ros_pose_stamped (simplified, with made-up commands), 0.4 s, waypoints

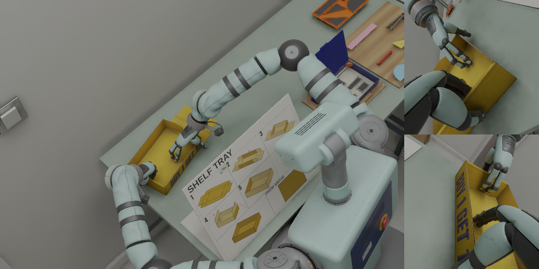R 571 -19 869, -13 -3 -99, 54 84 -9, 81, tips 13 -11 103, 18 90 104, 4 91 104. L 621 138 874, 14 1 -99, -6 100 0, 16, tips 13 -28 103, 18 -56 105, 3 -57 104. Base. Camera -54 661 2340, 36 -43 -83, -82 -57 -6
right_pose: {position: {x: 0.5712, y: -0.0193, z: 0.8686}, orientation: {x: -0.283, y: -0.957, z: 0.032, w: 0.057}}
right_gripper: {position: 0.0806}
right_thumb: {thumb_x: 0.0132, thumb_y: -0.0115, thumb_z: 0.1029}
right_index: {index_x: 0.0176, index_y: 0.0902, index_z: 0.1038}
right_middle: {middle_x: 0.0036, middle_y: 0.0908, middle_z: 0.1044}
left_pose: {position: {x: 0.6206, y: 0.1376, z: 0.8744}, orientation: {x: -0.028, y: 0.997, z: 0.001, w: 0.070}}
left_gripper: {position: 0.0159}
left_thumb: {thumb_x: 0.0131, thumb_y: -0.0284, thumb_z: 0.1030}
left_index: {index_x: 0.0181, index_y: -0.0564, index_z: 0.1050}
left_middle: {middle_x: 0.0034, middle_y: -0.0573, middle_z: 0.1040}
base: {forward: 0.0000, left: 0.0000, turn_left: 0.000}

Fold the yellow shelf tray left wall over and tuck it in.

right_pose: {position: {x: 0.5692, y: -0.0218, z: 0.8581}, orientation: {x: -0.282, y: -0.956, z: 0.051, w: 0.067}}
right_thumb: {thumb_x: 0.0126, thumb_y: -0.0121, thumb_z: 0.1026}
right_index: {index_x: 0.0175, index_y: 0.0897, index_z: 0.1037}
right_middle: {middle_x: 0.0035, middle_y: 0.0851, middle_z: 0.1071}
left_pose: {position: {x: 0.6213, y: 0.1420, z: 0.8727}, orientation: {x: -0.028, y: 0.997, z: 0.001, w: 0.069}}
left_gripper: {position: 0.0003}
left_thumb: {thumb_x: 0.0138, thumb_y: -0.0372, thumb_z: 0.1007}
left_index: {index_x: 0.0175, index_y: -0.0457, index_z: 0.1021}
left_middle: {middle_x: 0.0034, middle_y: -0.0529, middle_z: 0.1033}
base: {forward: 0.0001, left: 0.0001, turn_left: 0.000}
